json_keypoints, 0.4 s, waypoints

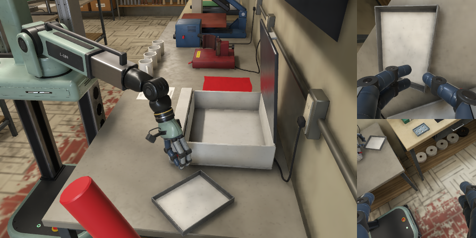R 578 -7 414, 16 61 -77, 88 -45 -17, 126, tips 0 -75 146, 12 74 147, -12 74 147. L 365 716 94, 26 30 -92, -62 -67 -40, 16, tips 0 18 144, 12 -16 146, -12 -16 145. Camera 1054 824 692, -84 -13 -53, -13 99 -3
{"right": {"points": [558.4, -80.7, 506.5, 513.7, 25.4, 426.1, 642.1, -39.7, 401.4], "thumb": [0.0, -74.9, 145.6], "index": [11.5, 73.6, 146.7], "middle": [-11.5, 73.6, 146.7]}, "left": {"points": [334.2, 679.9, 204.5, 353.9, 703.7, 87.2, 376.6, 728.2, 101.6], "thumb": [0.0, 17.7, 144.0], "index": [11.5, -15.7, 145.6], "middle": [-11.5, -16.0, 145.5]}}

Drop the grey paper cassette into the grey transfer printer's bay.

{"right": {"points": [558.1, -80.8, 506.6, 513.4, 25.4, 426.1, 641.9, -39.7, 401.5]}, "left": {"points": [346.1, 676.3, 173.3, 363.3, 693.4, 53.7, 392.5, 722.1, 70.2], "thumb": [0.0, 21.1, 145.6], "index": [11.5, -20.1, 146.8], "middle": [-11.5, -20.5, 146.7]}}
